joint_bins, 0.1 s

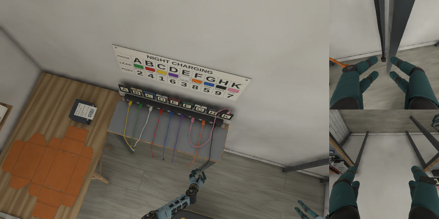R joints 26 76 22 132 -92 109 128, 390 -350 1056, 57 0 -82, 0 100 0, 112, tips 19 -66 131, 19 66 131, -19 66 131, -19 -66 131. L joints 6 24 -52 81 -28 -35 156, 469 117 507, 73 -13 -67, -20 -98 -3, 26, tips 18 21 131, 19 -21 131, -19 -21 131, -19 20 131. Torso joints 568. Base. Camera 267 294 2227, 32 10 -94, 28 -96 0

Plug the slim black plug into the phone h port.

128 128 128 128 128 128 128 255 128 128 128 128 128 128 128 128 128 128 128 128 125 123 136 122 119 137 130 58 128 128 128 128 128 128 128 128 128 128 128 128 128 128 128 128
